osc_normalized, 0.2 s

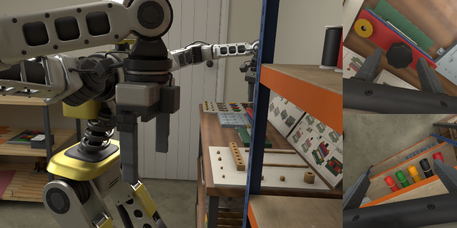R 291 -391 221, 0 0 -100, 0 100 0, 110. L 400 443 166, 0 0 -100, -64 77 0, 60. Base. Camera 464 -788 399, -31 92 -24, 94 33 2

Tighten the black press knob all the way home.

[0.000, 0.000, 0.000, 0.000, 0.000, 0.000, -1.00, -0.176, -0.115, 0.103, 0.000, -0.001, -0.099, -0.11, 0.000, 0.000, 0.000]
